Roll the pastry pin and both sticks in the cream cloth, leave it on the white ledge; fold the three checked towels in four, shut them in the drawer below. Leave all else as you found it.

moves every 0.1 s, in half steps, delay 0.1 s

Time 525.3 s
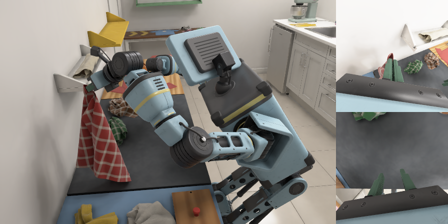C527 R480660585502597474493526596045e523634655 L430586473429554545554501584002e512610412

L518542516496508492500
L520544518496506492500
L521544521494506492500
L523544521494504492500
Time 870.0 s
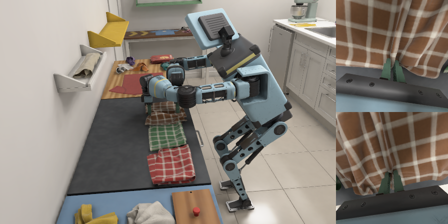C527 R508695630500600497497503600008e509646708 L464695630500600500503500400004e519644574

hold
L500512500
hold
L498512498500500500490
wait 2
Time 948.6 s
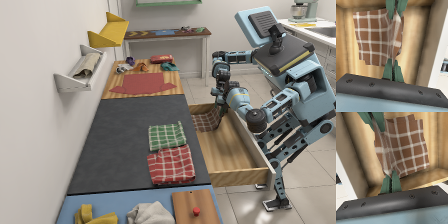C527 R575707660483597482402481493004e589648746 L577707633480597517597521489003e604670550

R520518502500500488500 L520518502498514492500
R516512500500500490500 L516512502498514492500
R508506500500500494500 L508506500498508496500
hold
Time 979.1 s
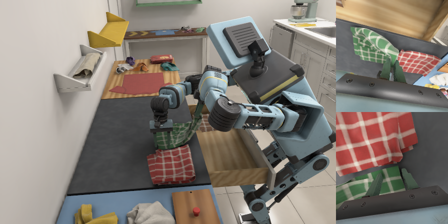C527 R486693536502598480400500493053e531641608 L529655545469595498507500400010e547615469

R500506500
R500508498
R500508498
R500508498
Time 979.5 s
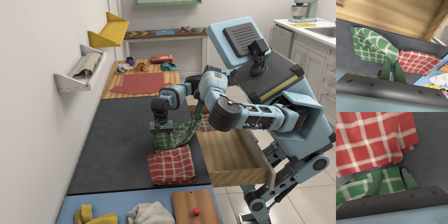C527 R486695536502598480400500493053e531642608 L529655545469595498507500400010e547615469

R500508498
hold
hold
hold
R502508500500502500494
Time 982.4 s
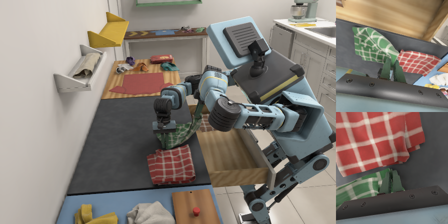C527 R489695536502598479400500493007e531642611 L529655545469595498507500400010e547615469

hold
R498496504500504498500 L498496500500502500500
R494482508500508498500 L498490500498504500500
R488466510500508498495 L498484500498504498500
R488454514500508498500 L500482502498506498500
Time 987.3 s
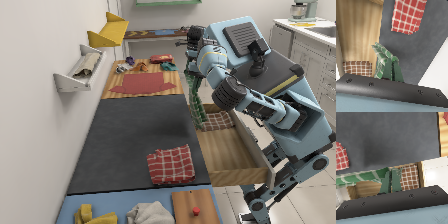C527 R523627619476597494491504600005e562609685 L528626551475597503403476495004e551598476

R498502518508506500500
hold
hold
hold
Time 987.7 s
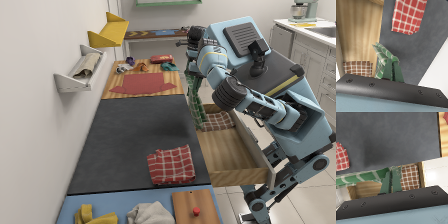C527 R523627619476597494491504600005e562609685 L528626551476597503403476495004e551598476

hold
hold
hold
hold
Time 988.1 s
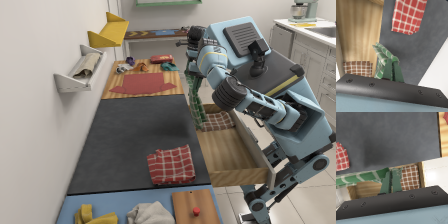C527 R523627619476597494491504600005e562609685 L528626551476597503403476495004e551597476

hold
hold
hold
hold
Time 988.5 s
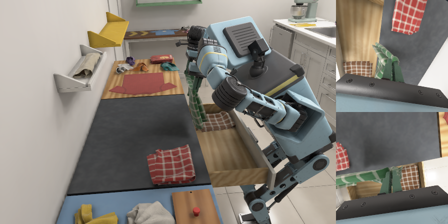C527 R523627619476597494491504600005e562609685 L528626551476597503403476495004e551597476

hold
hold
R498502512 L498500486
R498502506 L496500494
R498502502 L496500498
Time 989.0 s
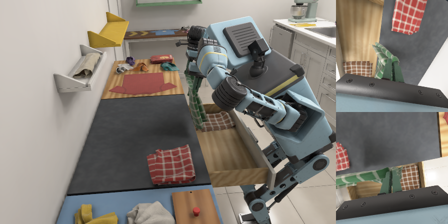C527 R523627618476597495492503600004e561609684 L527626551476597502403476495004e551597477

R498502498 L498502500
L498502498
R498500502 L498500496
hold
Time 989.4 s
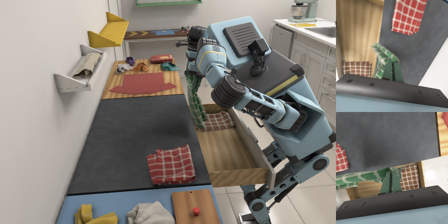C527 R523627617476597497493501600004e560608683 L527626552476597500403476494004e551597479

hold
hold
hold
hold
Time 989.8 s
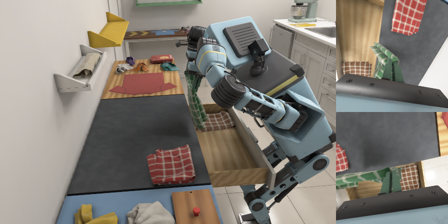C527 R523627617476597497493501600004e560608683 L527626552476597500403476493004e551597479

hold
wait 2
L500500496502482500500
L500500498506466500500
L500502500506462500500
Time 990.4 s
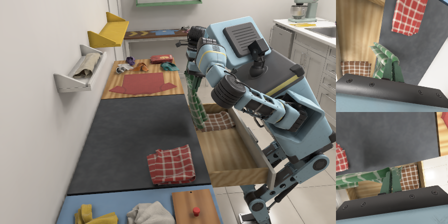C527 R523627617476597497493501600004e560608683 L527626552476597499404476485004e551596479

R500502502504500500500 L500502500506462500500
L502502500506460500500
L502502500508460500500
L500502500508460500500
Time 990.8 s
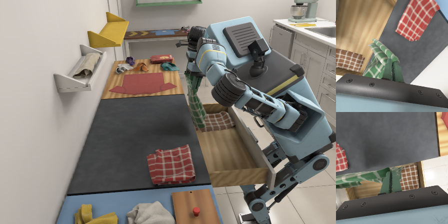C527 R523627617476597498493500600004e560608683 L527627553476597498412478458004e552595480

R500502502 L500502500506460500500
L502502500506460500500
L502502498508460500500e508488498
R498502504 L502502496508462500500
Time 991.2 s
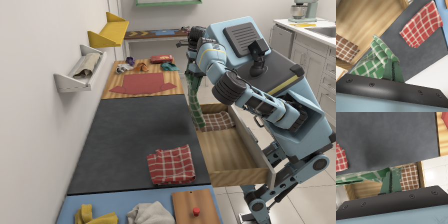C527 R523627617476597498493500600004e560608683 L528627554477597498427481434004e552593481

R500504504 L502502494508460500500
L500502494508460500500
R498502506504502500500 L500502494506460500500
R498502506 L500504492506460500500
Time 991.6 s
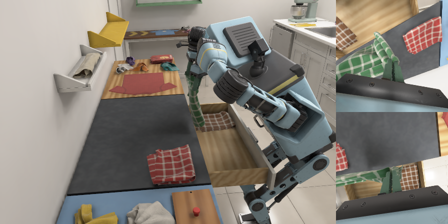C527 R524628617476597497492501600004e560608683 L528627555477597499447487416004e553592480

R500504506 L502504490508460500500
R500504508 L502502488508458500500
R500504510 L500502488506458500500
L500502488504458500500
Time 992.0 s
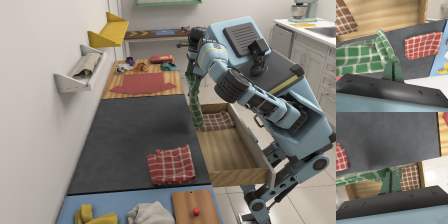C527 R524628616476597497492501600004e560608683 L529628555477597500472494404004e554591479

R500504512 L500502486504458500500e512486494
R500504512e506494502 L500502486506458500500
R500504514 L500502484506456500500
R500504514 L500504482504456500500
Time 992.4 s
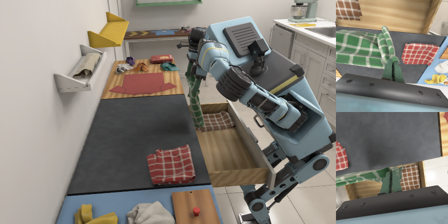C527 R524629616476597496491502600004e561608683 L529628555477597501499501400004e556589479

L500504482504456500500e500502494
R498504516 L500502482504456500500e494510496
R498506516 L498504482504456498500e498506496
R500506518 L500504480502456498500e504496496
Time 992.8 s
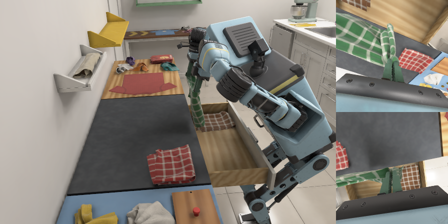C527 R525629616476597496491502600006e561608684 L530629555477597502526509404004e555591478

L500502480502454500500
R500504518 L500502480502454500500
R500506518 L501504478502456498500
R500506520 L501506476502456498500e498506494
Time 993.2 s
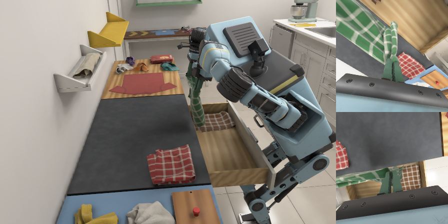C527 R525630616476597495491503600007e561608684 L530629555477597503551515415004e556590477

L501506476500454500500e494512494
R499504522 L501504474500454500500
R499504522 L501504474500456498500
R499504522 L501504474500454498500
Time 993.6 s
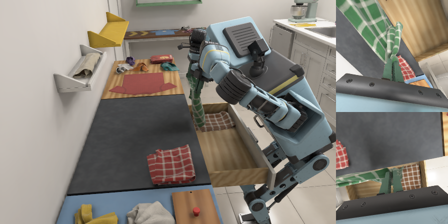C527 R526630616476597494490503599008e562609684 L531630554476597504572520434004e555591476

R499506524 L501504474500454498500
L501504472500454498500
R497504526 L501504472498454498500
R497504526 L499504472498454500500
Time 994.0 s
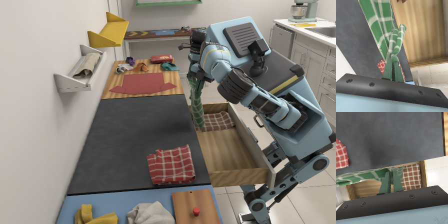C527 R526631615476597494490504599008e562609685 L531630554477597506587524457004e556590475

R497504526 L499504472498452500500
L499504470498452498500
L499504470496456500500
L499504470492470500500
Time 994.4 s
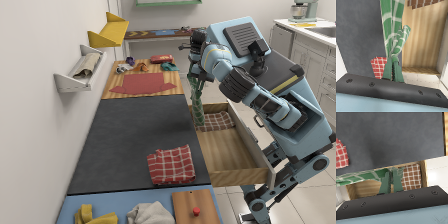C527 R527631615476597494490504599008e562609685 L531631554476597506596524485004e558589475

R495502528
hold
hold
hold
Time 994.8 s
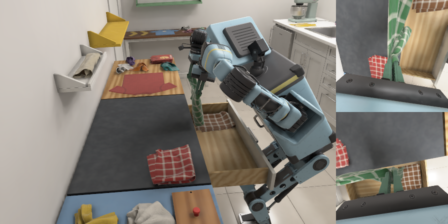C527 R527631615476597493490504599009e562609685 L531631554476597506596525491004e558588475

L499502470488490498500
hold
hold
hold
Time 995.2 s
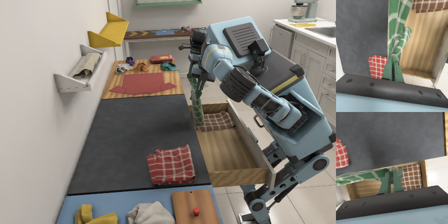C527 R527631615476597493490504599009e562609685 L531631554476597506596525491004e558588475

hold
R496502518 L498504480
R498502510 L496504488
R498502504 L496504494
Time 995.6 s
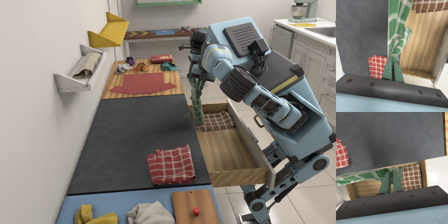C527 R527631615476597494490503599007e561609684 L531631555476597506597525491004e557588476

R498502500 L498502498488492500490
R498502504
hold
hold
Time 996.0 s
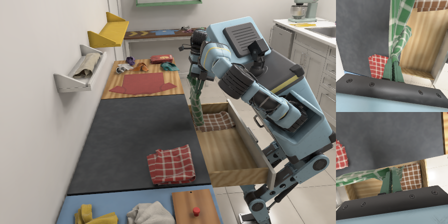C527 R527632613476597497492501600004e560608683 L531631556476597502597524492003e557587479

hold
hold
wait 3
R484492506 L486494492492510500500
R472484501 L472486493488526500500
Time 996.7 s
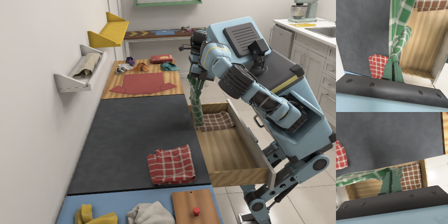C527 R526631613476597497492501600004e559608682 L530630556475597502596525488003e557588479

R468484499 L468484493486530500500
R470486497 L470484495486536502500
R482490500 L482490496482560502500
L494496496476584501500e492510502
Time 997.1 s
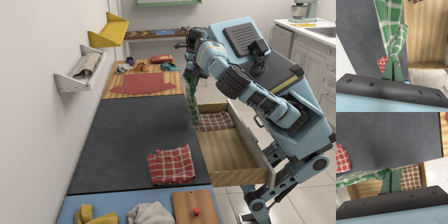C527 R520628612476597498493500600004e557606678 L524627557476597501586522454003e555590482

L498500496474592503500
L500500496474596503500
L498502496474596503500
L498500498474596503500
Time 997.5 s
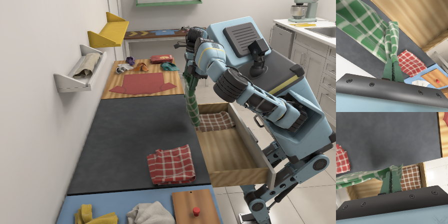C527 R520628612476597499493500600004e557606678 L524627556474597501532509406003e553593481

L500500500474596503500
L500500500474598503500
L500500500474598501500
L500500500474598501500
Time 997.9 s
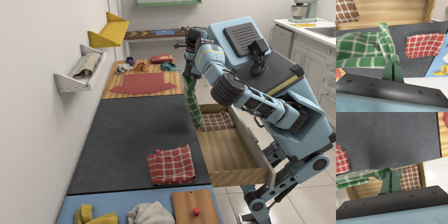C527 R520628612476597499493499600004e557606678 L524627556473596502459490409003e550597482

L500502500476598501500e494512498
L500500500476596501500
L500500500476596501500
R500500502 L502500500476594501500
